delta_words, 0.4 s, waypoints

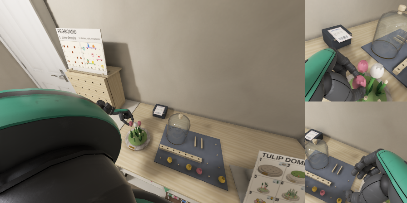R 400 237 117, -40 91 12, 30 1 96, 30, tips 15 24 125, 21 69 126, 4 70 125, -12 70 122, -28 72 109. L -156 548 463, 51 74 -44, -66 0 -75, 11, tips 15 -29 124, 15 -64 125, 7 -45 63, -10 -43 56, -22 -42 51. Base. Head 42 38. Camera 716, 0 62 79, 100 0 0

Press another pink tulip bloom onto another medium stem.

R right 0 tipaway 0 close 1t500500500i500500500m500499500l500500500 L right 2 near 1 tipaway 0 close 11t500488497i502510497m500500500r501501500l501501500 B500500500 E496499
